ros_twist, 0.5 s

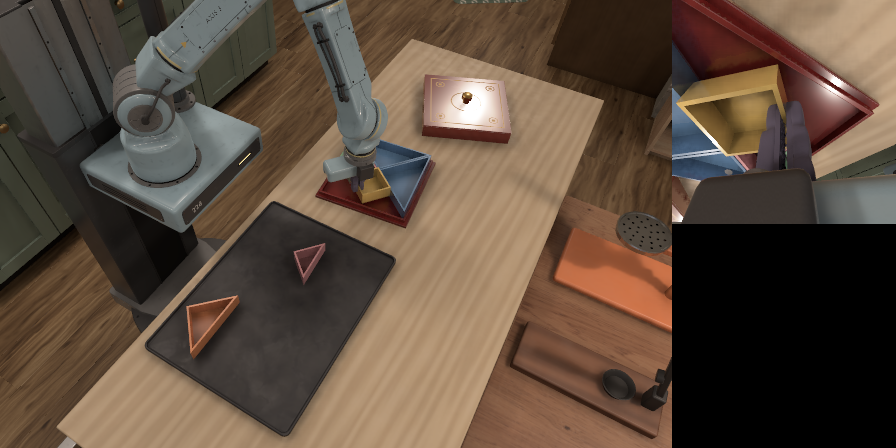R 480 169 43, 0 0 -100, -64 -77 0, 3. Base. Camera 818 -542 881, -30 55 -78, 87 50 1

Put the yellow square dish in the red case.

twist: {linear: {x: 0.000, y: -0.002, z: -0.016}, angular: {x: 0.00, y: 0.00, z: 0.00}}
gripper: {position: 0.000}
cmd_vel: {linear: {x: 0.000, y: 0.000}, angular: {z: 0.000}}
